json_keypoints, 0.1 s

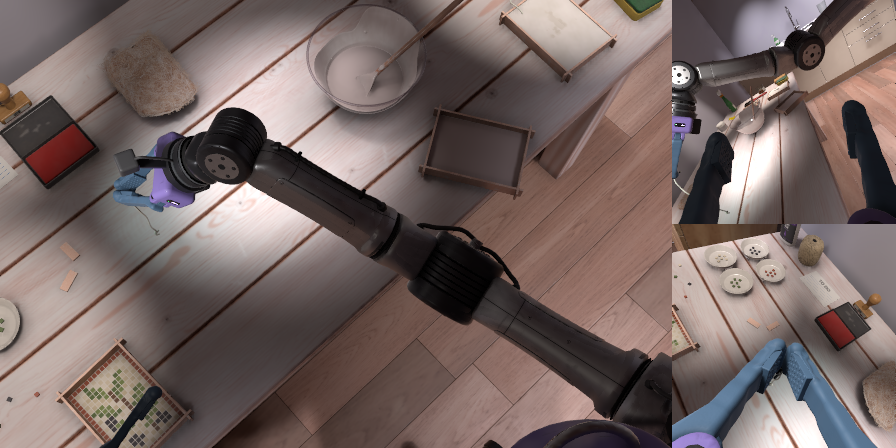R 755 21 988, 52 57 -64, 74 -67 0, 0. L 446 158 1024, -1 -100 -7, -96 3 -29, 100. Camera 254 77 1929, 27 -23 -93, -67 -74 -2
{"right": {"points": [692.8, -47.3, 1064.7, 748.1, 27.7, 988.5, 762.8, 14.2, 988.5]}, "left": {"points": [447.1, 277.7, 1031.8, 388.8, 159.7, 1005.8, 503.4, 156.3, 1041.2]}}

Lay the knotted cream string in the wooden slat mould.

{"right": {"points": [673.4, -64.3, 1078.8, 736.5, 4.3, 1002.5, 750.4, -11.9, 1002.4]}, "left": {"points": [447.0, 277.4, 1031.8, 388.7, 159.4, 1005.8, 503.4, 156.0, 1041.1]}}
